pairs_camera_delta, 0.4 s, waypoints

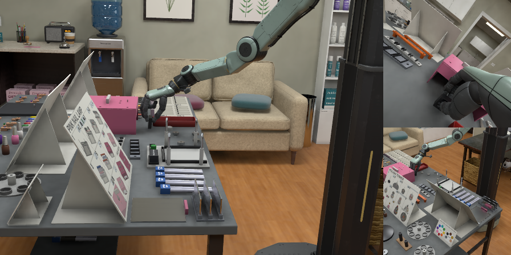R -183 -42 2036, -27 94 22, -95 -22 -22, 10, tips 20 41 148, 31 70 150, 8 70 149, -13 49 73. Base. Camera 577, 4 -96 -27

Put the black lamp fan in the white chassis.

position x=+3 y=-41 z=-30 rotation rx=+0.5 ry=-0.1 rz=+0.5 grip=-10 thumb thumb_x=+2 thumb_y=+17 thumb_z=-6 index index_x=-1 index_y=-7 index_z=-2 middle middle_x=-1 middle_y=-6 middle_z=-3 ring ring_x=+0 ring_y=+2 ring_z=-4 | base forward=+0 left=+0 turn_left=+0.0
